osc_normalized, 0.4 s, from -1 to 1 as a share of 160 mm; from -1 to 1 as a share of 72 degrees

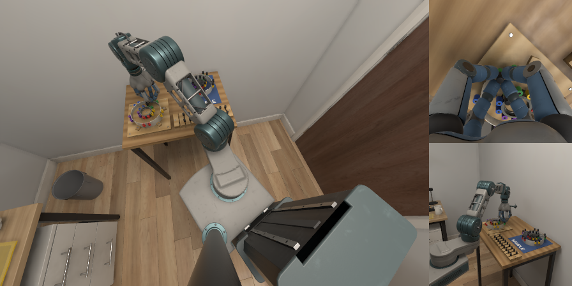R 676 59 58, -2 -4 -100, -87 49 0, 12, tips 0 -18 156, 16 0 156, 0 14 155, -14 0 156. Base. Camera -9 126 651, 37 -27 -89, -59 -81 0

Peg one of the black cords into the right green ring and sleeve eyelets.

[0.008, -0.010, 0.001, 0.000, 0.000, 0.000, 0.72, 0.000, 0.000, 0.000, 0.002, 0.000, 0.002, 0.000, 0.000, -0.002, -0.011, 0.000, 0.003, 0.000, 0.000, 0.000]
